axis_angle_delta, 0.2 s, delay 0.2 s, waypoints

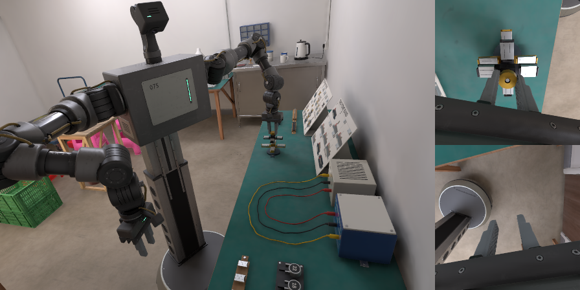R 414 -333 217, 0 0 -100, 56 -83 0, 33. L 131 586 137, 0 0 -100, -95 -31 0, 27. Base. Camera 979 -441 780, -72 52 -46, 64 76 -13

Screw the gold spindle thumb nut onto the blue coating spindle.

right position: 0.0 0.0 0.0; rotation: 0.96 -0.28 0.04 0.2
left position: 0.1 0.0 0.0; rotation: 0.04 -0.14 -0.99 0.5; gripper: 3.9
base: 0.0 0.0 0.0
